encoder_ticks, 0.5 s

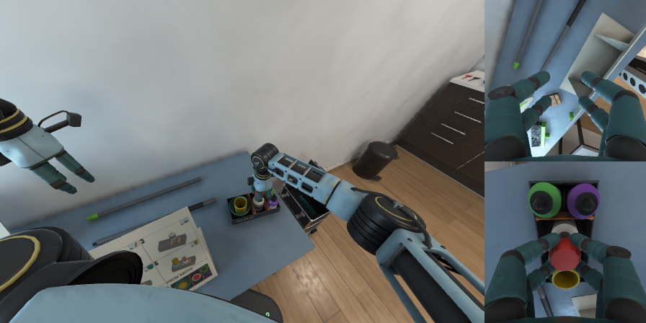R joints 67 -2 -86 62 -113 83 30, 476 64 916, 0 0 -100, -83 -56 0, 10, tips 19 -13 129, 19 13 130, -19 15 130, -19 -15 130. L joints 77 130 -56 129 -67 102 -102, 220 465 1195, 0 -1 -100, -28 -96 1, 37, tips 19 26 132, 19 -26 131, -19 -26 131, -19 26 131. Torso joints 800. Base. Head 18 48. Camera 128 27 1499, 63 20 -75, 31 -95 0
2808,2022,1071,2748,765,2997,2393,10,19,-13,129,19,13,130,-19,15,130,-19,-15,130,2919,3528,1415,3521,1282,3208,888,37,19,26,132,19,-26,131,-19,-26,131,-19,26,131,800,0,0,2048,2252,2595

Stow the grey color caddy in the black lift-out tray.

2848,2045,1082,2808,794,3035,2295,0,18,9,117,19,-22,106,-19,-22,105,-19,21,106,2919,3529,1414,3522,1282,3208,888,37,19,26,132,19,-27,131,-19,-26,131,-19,26,131,801,0,0,2048,2251,2595
